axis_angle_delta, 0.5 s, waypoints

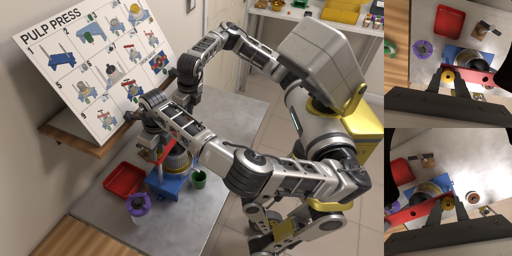R 453 -108 241, 6 -4 -100, -60 -80 0, 29. L 543 66 240, 5 -4 -100, -49 -87 1, 29. Base. Camera 439 612 894, -1 -71 -71, -100 2 -1

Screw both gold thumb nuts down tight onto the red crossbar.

right position: -0.1 0.2 0.1; rotation: 0.06 -0.04 -1.00 63.0; gripper: 0.0
left position: 0.0 0.1 0.0; rotation: 0.06 -0.04 -1.00 62.9; gripper: 0.0
base: 0.0 0.0 0.0
